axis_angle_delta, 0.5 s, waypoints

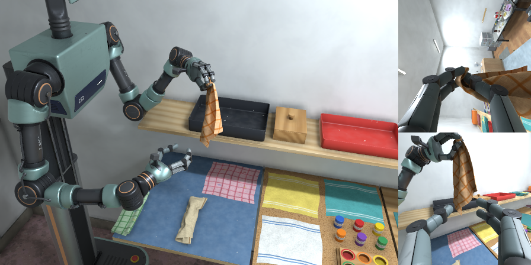R 487 -100 1247, 43 89 16, 90 -44 -1, 43, tips 0 -31 146, 12 29 147, -12 30 147. L 544 49 1441, 64 -76 0, 0 0 -100, 0, tips 0 5 143, 12 -7 146, -12 -7 146. Base. Camera 754 -1015 1975, -18 80 -56, 97 23 2

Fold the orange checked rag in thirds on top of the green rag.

right position: 7.0 3.3 1.3; rotation: 0.22 -0.10 0.97 9.6; gripper: 2.8; thumb: 0.0 1.0 -0.2; index: 0.0 -0.9 -0.1; middle: 0.0 -0.7 -0.1
left position: 0.1 0.1 0.0; rotation: -0.36 0.88 -0.31 0.2; thumb: 0.0 -0.9 -0.4; index: 0.0 1.0 -0.5; middle: 0.0 0.9 -0.4
base: -0.1 -0.1 0.0
